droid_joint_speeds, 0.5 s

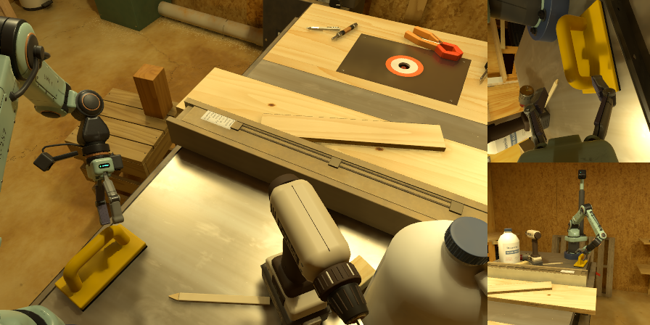R joints 17 60 17 93 65 72 3, 234 -94 964, -79 -2 -62, 53 49 -69, 65. Camera -173 -257 1517, 64 -12 -76, -23 -97 -4

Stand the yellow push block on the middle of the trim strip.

[0.30, 0.06, 0.40, 0.35, -0.18, -0.27, 0.53, 0.29]
